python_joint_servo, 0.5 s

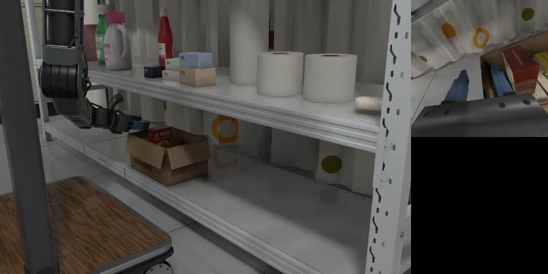R joints -21 -11 -37 77 -92 -54 -62, 623 298 270, 96 6 -28, 0 -98 -21, 48. Torso joints 23. Camera -89 -991 631, 59 76 -28, 78 -62 -2
arm.servo_j([-0.366, -0.186, -0.651, 1.341, -1.610, -0.940, -1.084])
arm.gripper.move(0.048)
torso.move(0.023)

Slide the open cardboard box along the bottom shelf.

arm.servo_j([-0.293, -0.193, -0.613, 1.443, -1.125, -0.777, -1.522])
arm.gripper.move(0.008)
